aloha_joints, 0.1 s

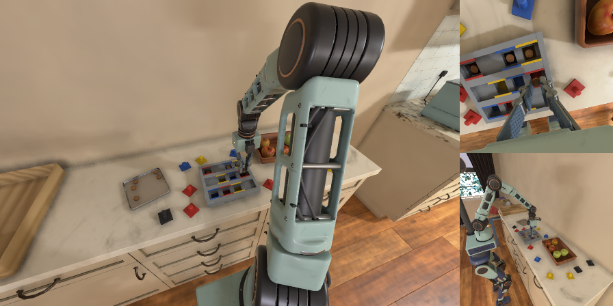R joints 27 25 17 111 -10 45 -5, 467 -102 78, 0 0 -100, 0 -100 0, 19. Torso joints 395. Base. Camera -1 110 637, 70 -22 -68, -30 -95 0
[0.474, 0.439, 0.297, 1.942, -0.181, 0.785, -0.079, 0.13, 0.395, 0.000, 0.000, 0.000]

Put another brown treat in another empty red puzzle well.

[0.471, 0.451, 0.294, 1.944, -0.185, 0.771, -0.075, 0.08, 0.395, 0.000, 0.000, 0.000]
